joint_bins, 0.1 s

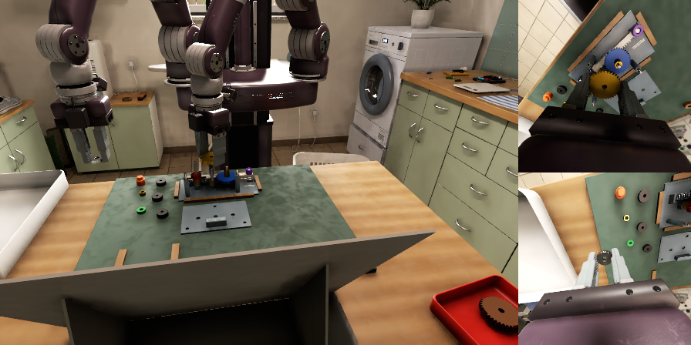R joints 31 19 26 100 1 35 -31, 381 -378 148, 0 1 -100, 0 100 1, 27. L joints -49 34 20 91 1 35 -5, 341 -134 108, 0 -1 -100, 80 60 -1, 52. Torso joints 792. Base. Camera 1026 -135 444, -86 15 -49, 17 99 1

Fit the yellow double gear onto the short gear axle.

128 128 128 128 128 128 128 1 127 130 128 127 126 127 130 113 128 128 128 128
